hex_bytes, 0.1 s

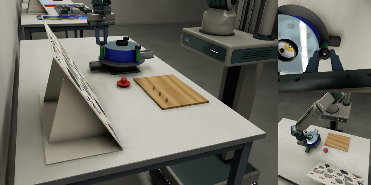R -152 293 1152, 0 100 1, -87 1 -50, 25. Base. Camera 431, 2 42 91, 100 -4 0

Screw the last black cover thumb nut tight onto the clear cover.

7FD7FB8017FA7FBA9DFF0800800800
